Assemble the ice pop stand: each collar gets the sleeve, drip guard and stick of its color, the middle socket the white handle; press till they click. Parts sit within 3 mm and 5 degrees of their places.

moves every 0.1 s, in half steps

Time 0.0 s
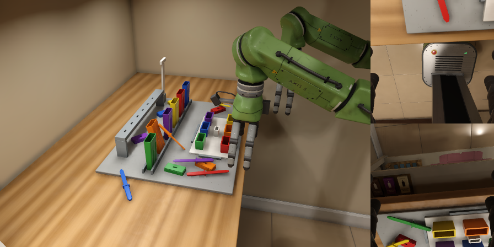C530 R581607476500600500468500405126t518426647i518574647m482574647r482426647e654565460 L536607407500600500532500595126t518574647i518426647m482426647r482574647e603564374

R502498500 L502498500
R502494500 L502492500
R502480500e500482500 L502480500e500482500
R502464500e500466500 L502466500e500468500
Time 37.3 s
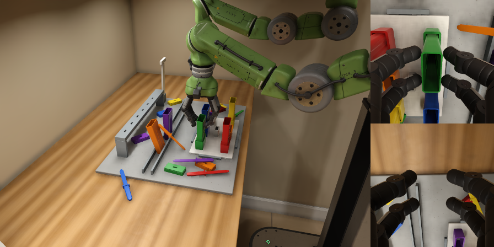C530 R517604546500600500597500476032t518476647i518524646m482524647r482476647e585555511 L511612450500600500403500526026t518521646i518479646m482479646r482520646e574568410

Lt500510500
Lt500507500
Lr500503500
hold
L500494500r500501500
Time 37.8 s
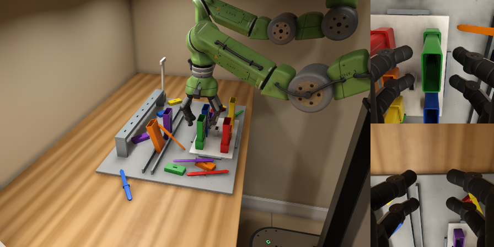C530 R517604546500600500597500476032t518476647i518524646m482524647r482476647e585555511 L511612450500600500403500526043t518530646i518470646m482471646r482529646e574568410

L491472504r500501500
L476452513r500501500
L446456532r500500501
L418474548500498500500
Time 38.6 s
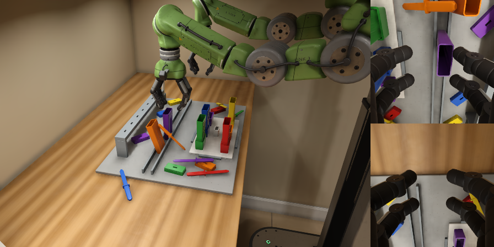C530 R517604546500600500597500476032t518476647i518524646m482524647r482476647e585555511 L487604465501600499403502525043t518530646i518470646m482471646r482530647e551558425

L482510510
hold
L503500497
hold
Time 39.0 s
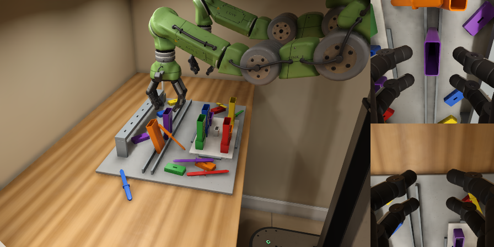C530 R517604546500600500597500476032t518476647i518524646m482524647r482476647e585555511 L485606466500600500403500525043t518530646i518470646m482471646r482530647e549558426

hold
hold
L500500498
hold
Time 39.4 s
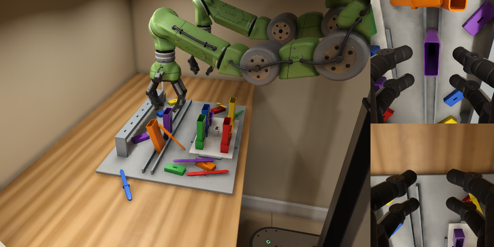C530 R517604546500600500597500476032t518476647i518524646m482524647r482476647e585555511 L484606467500600500403500525043t518530646i518470646m482471646r482530647e549558426

hold
hold
L502514498500498502500t500495501i500505501m500505501r500494500
L502530498t500490501i500511501m500510501r500488500
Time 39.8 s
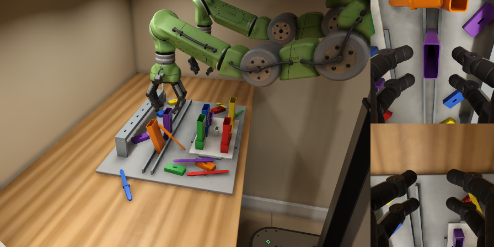C530 R517604546500600500597500476032t518476647i518524646m482524647r482476647e585555511 L484608466500600500403500524039t518527647i518472647m482472647r482527647e549559426

L502532498t500488500i500512500m500511500r500488500
L502524498t500487500i500513500m500513500r500487500
L502514498t500496499i500505499m500505499r500496499
Lt500492497i500512496m500512496r500489496
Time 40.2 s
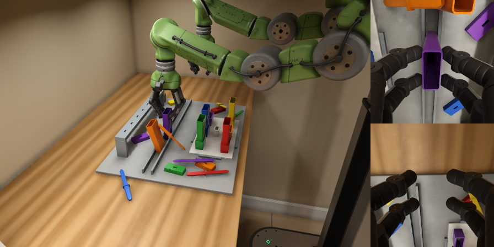C530 R517604546500600500597500476032t518476647i518524646m482524647r482476647e585555511 L484613466500600500403500524018t518517647i518483647m482483647r482517647e549561426

Lt500487494i500520491m500519492r500482492
Lt500484493i500523490m500522490r500477490
Li500522490r500478490
L504494499
L512474508
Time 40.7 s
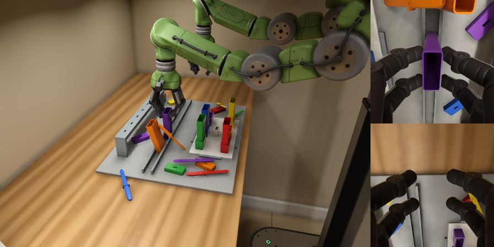C530 R517604546500600500597500476032t518476647i518524646m482524647r482476647e585555511 L485612467500600500403500524015t518515646i518484646m482484646r482515646e550561426

L525452521
L548446545
L571450564
L585458570
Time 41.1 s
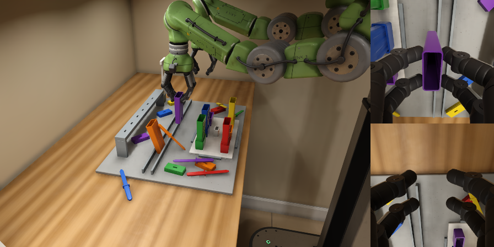C530 R517604546500600500597500476032t518476647i518524646m482524647r482476647e585555511 L496601478499600500403499524015t518515646i518484646m482484646r482515646e554558429

L590466565500502498500
L590476548
L588488530
L575498515e535502492
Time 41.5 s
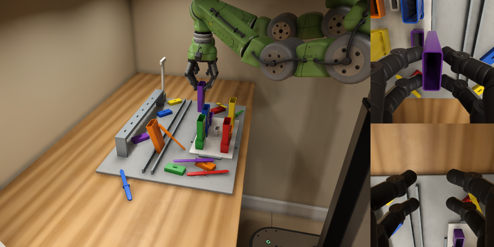C530 R517604546500600500597500476032t518476647i518524646m482524647r482476647e585555511 L515597488499600500403499525015t518515646i518484646m482484646r482515646e563558432

L557504506e527502492
L531504502e511502496
Le500502500
hold
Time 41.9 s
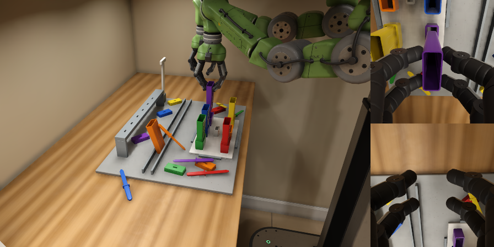C530 R517604546500600500597500476032t518476647i518524646m482524647r482476647e585554511 L521598488500600500403500525015t518515646i518484646m482484646r482515646e567558431

hold
L503512497
L505524497502500502500
L503526497
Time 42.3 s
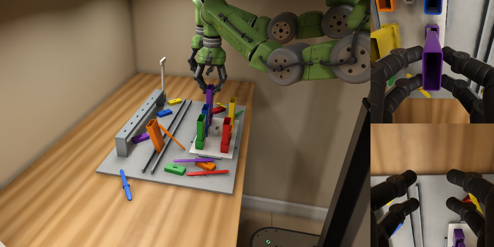C530 R517604546500600500597500476032t518476647i518524646m482524647r482476647e585554511 L521602488499600500403499525015t518515646i518484646m482484646r482515646e567560430

L501520496500500502500
L502524498
L502532498
L502530498
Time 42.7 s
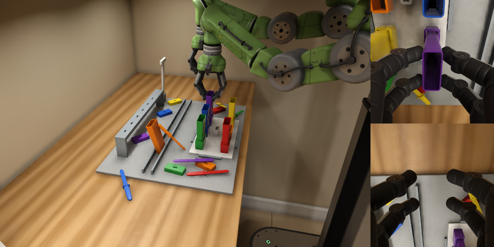C530 R517604546500600500597500476032t518476647i518524646m482524647r482476647e585554511 L521608488499600500403499525015t518515646i518484646m482484646r482515646e568564429

L502526498
L502518498
L502508498
hold
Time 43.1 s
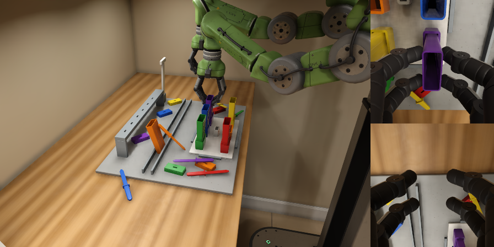C530 R517604546500600500597500476032t518476647i518524646m482524647r482476647e585554511 L521611488499600500403499525015t518515646i518484646m482484646r482515646e568566429

hold
Lt500493497i500511496m500511496r500489496
Lt500500501i500501500m500501500r500499500
Lt500501500i500499500m500499500r500501500
Lt500501500i500499500m500499500r500501500
Lt500502500i500498500m500498500r500502500
Lt500502500i500498500m500498500r500502500
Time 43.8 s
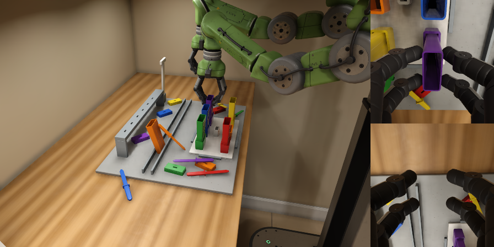C530 R517604546500600500597500476032t518476647i518524646m482524647r482476647e585554511 L521611488499600500403499525020t518518646i518482647m482482646r482518646e568566429

Lt500507500i500493500m500494500r500507500
Lt500506500i500494500r500506500
hold
Lm500498500
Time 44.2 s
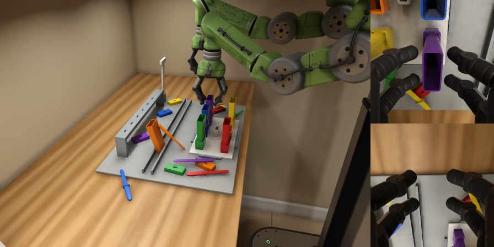C530 R517604546500600500597500476032t518476647i518524646m482524647r482476647e585554511 L521611488499600500403499525032t518524647i518476647m482477646r482524647e568566429

L499482494500506500500
L494456489500514500500
L481446467500532500500
L458454437500558500500
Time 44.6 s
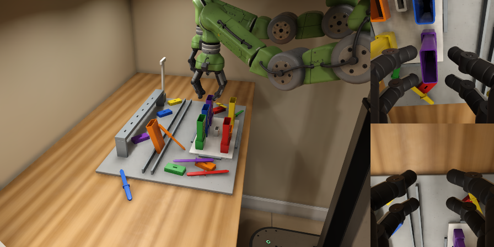C530 R517604546500600500597500476032t518476647i518524646m482524647r482476647e585554511 L519604485499600500407499537033t518524647i518476647m482476646r482524647e567562428

L446472420495572507500
L446488420491574522500
L453498426484572538500
L459500433478568548500
